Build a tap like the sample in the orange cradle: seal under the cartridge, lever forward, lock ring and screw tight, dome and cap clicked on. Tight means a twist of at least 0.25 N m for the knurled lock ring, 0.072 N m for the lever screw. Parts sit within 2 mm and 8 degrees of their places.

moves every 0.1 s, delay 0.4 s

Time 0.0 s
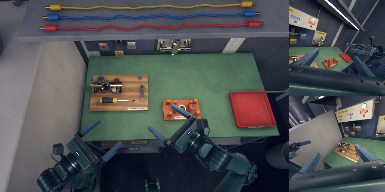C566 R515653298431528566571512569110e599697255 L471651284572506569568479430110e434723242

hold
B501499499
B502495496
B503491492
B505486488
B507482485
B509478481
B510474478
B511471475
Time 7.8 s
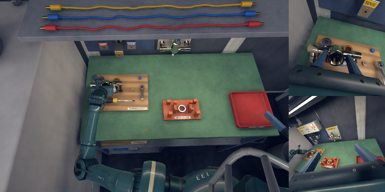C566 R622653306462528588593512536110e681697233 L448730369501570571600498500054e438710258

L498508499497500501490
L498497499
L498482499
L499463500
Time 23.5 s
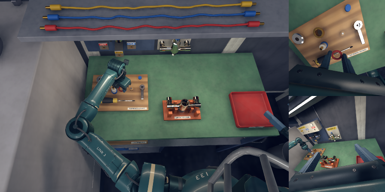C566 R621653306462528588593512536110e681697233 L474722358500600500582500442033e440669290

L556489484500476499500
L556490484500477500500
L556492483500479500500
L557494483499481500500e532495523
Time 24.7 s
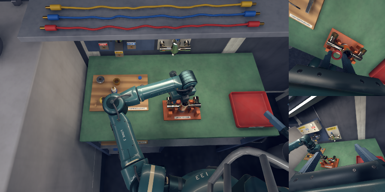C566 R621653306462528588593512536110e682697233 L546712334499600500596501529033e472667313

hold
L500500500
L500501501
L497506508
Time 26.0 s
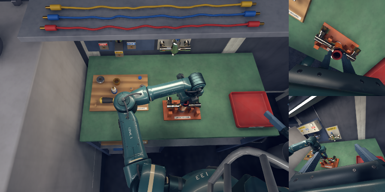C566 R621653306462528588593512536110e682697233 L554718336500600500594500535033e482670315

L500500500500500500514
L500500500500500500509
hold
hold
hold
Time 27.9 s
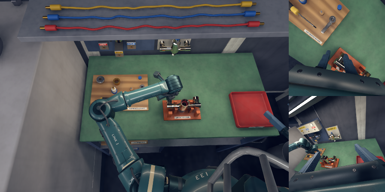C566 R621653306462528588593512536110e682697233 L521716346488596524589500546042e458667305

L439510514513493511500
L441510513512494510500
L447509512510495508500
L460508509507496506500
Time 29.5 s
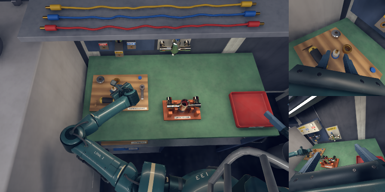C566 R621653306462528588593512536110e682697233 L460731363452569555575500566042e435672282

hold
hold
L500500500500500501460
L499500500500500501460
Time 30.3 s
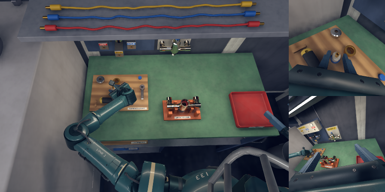C566 R621653306462528588593512536110e681697233 L457738367451568555575500566033e436674284

L500498500
L500489500
L501479500
L506473498
L511473497
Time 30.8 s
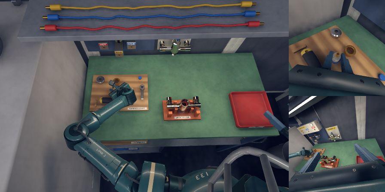C566 R621653306462528588593512536110e681697233 L457738367452568555575500566025e436674284

L514482497
L513493497
L508498498
hold
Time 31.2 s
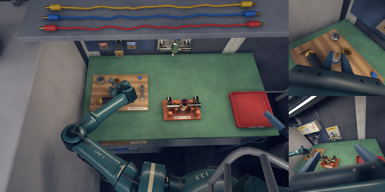C566 R621653306462528588593512536110e681697233 L458729367452568555575500566025e435672283

hold
hold
L513496495500504500500
L527492490500508500500
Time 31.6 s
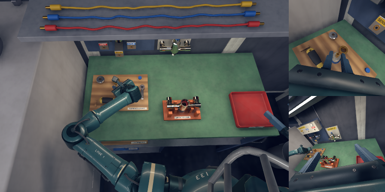C566 R621653306462528588593512536110e681697233 L463725365452568555575500566025e436671284

L540487484500511500500e501494503
L550485481500513500500
L554484479500514500500
L553485479500514499500
L554484478500515499500
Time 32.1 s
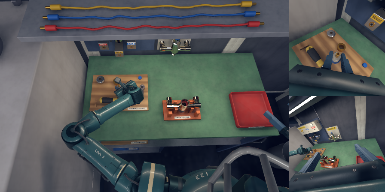C566 R621653306462528588593512536110e681697233 L468724363455568558579500562025e436671284

L555484478500515500500
L555485478499514500500e521494524
L554486478499513500500e527493527
L554488477500512500500e530496528
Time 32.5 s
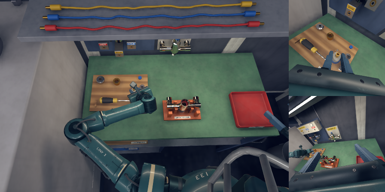C566 R621653306462528588593512536110e682697233 L490717354468568566590500544025e439669288

L555490476500512500500e538497530
L556492476500510499500e544496531
L556494476500509499500e550486529
Re500501501 L552497478500508500500e554473524
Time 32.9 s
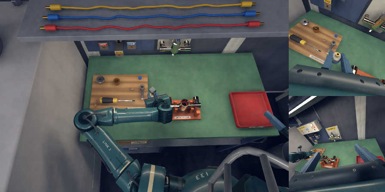C566 R621653306462528588593512536110e681697233 L513710343482568571597500524025e448667298

L548499479500506500500e554467518
L537500483499504500500e544474510
L525498489499503500500e529479504
L512500494e515489501
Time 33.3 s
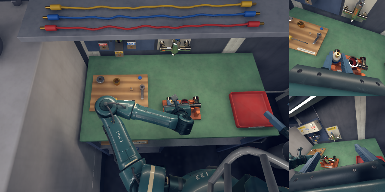C566 R621653306462529588593512536110e681697233 L537707332494568573600500508025e467664311

L504500498e505496500
hold
hold
L499500514
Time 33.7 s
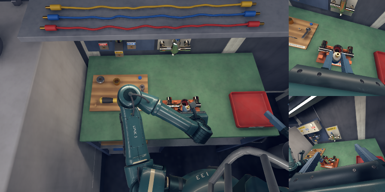C566 R621653306462528588593512536110e681697233 L553706324499568573600501501025e487653315

L498502527
L497507532500500499500
L498511530501500499500
L499517517
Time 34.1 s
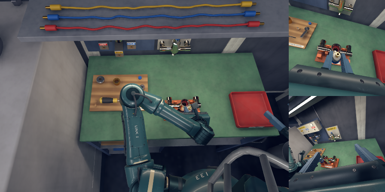C566 R621653306462528588593512536110e681697234 L554706325499568573600500501025e488651315

L500522505e502509502
L500519500
L500514500
L500508500
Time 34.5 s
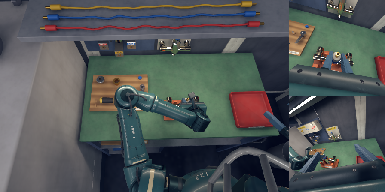C566 R621653306462528588593512536110e681697234 L554710337499568573600500501025e483654315

hold
hold
L499503500499500500515
L499503500499500500511
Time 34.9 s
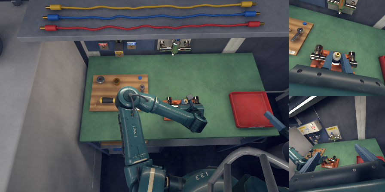C566 R621653306462528588593512536110e681697234 L554717338500568574600500501025e484658316

hold
hold
hold
hold
L500493495
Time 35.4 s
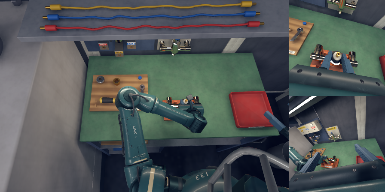C566 R621653306462528588593512536110e681697234 L554717338499568573600500501030e484658316

L501484490
L501474485
L498471482499499500522
L482474492496495500500
L464482507493491499500e465487487
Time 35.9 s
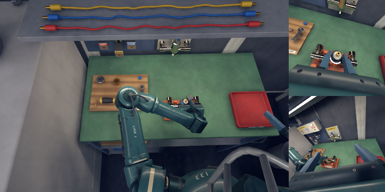C566 R621654306462528588593512536110e681697234 L553715336499568573600500501036e484658316

L451495520490487498500
L446507526488485498500
L444515528487483497500
L445518528487482496500
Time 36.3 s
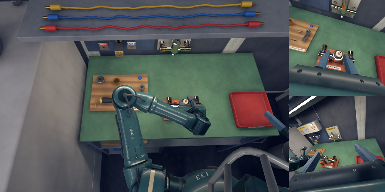C566 R622653306462528588593512536110e681697234 L548704332496571570600500506049e481652314

L446519527487482496500e472510483
L446519527487481495500e476509484
L447519527488481493500e481509486
L448520526488482492500
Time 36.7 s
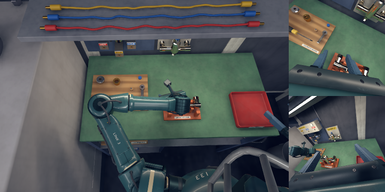C566 R621653306462528588593512536110e681697234 L525708344484583554596499529058e461654306

L448519527489482492500
L449519527490482491500
L449518527491481490500
L449518527491482490500
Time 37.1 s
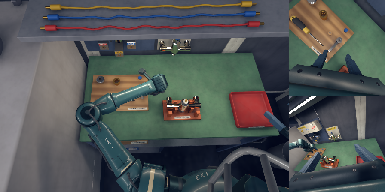C566 R621653306462528588593512536110e681697233 L502716356480593531584500555058e451658300

L454516526493484491500
L458515524494486492500
L466512520496489494500
L476508514498493496500
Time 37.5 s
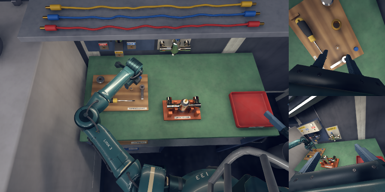C566 R621653306462528588593512536110e681697233 L480724368488599510565500576058e448663298

L488504508
L496501503
hold
hold
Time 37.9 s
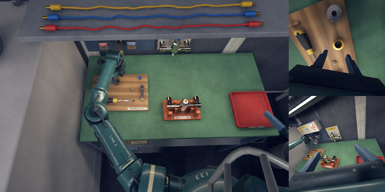C566 R621653306462528588593512536110e681697233 L464730378499600500550500587058e455668303

L499508501
L497517502
L497520501
L498519501
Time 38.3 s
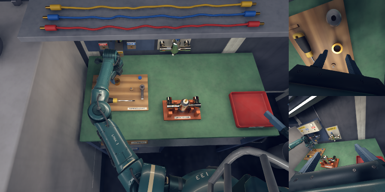C566 R621653306462528588593512536110e681697233 L462731380500600500549500587058e457669305

L498515501
L498512501
L499506501
L500502500
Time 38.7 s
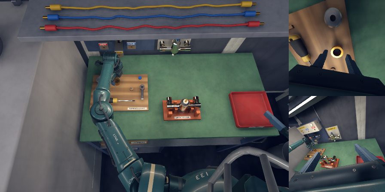C566 R621653306462528588593512536110e681697233 L461738380500600500549500587058e459671306

hold
L500500500500499500460
L500500500500499500460
L500500500500500500460
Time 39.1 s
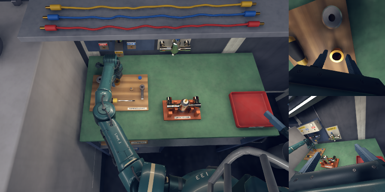C566 R621653306462528588593512536110e681697233 L461742381500600500549500587058e460674307

L500500500500500500460
L500500500500500500490
L500500500500500500490
L500498500500500500490
L500489500
